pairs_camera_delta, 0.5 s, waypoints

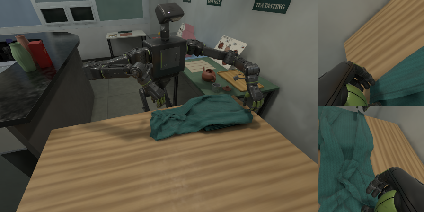R -10 -24 837, -3 65 76, 90 35 -26, 25, tips 15 27 124, 21 67 126, 4 66 125, -12 67 121, -28 69 109. L 552 4 884, 2 74 67, -24 -65 72, 35, tips 15 -22 125, 21 -72 126, 4 -72 125, -12 -72 121, -28 -75 109. Base. Camera 1488, -3 -78 -63

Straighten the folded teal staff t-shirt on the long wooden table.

R: position x=+0 y=+0 z=+0 grip=-1 thumb thumb_x=+0 thumb_y=+0 thumb_z=+0 index index_x=+0 index_y=+1 index_z=+0 middle middle_x=+0 middle_y=+0 middle_z=+0 little little_x=+0 little_y=+0 little_z=+0 | L: position x=-42 y=-72 z=+15 rotation rx=+4.6 ry=+4.8 rz=+5.3 grip=+1 thumb thumb_x=+0 thumb_y=+0 thumb_z=+0 index index_x=+0 index_y=+0 index_z=-1 ring ring_x=+0 ring_y=+0 ring_z=+0 little little_x=+0 little_y=+0 little_z=+0 | base forward=+0 left=+0 turn_left=+0.0
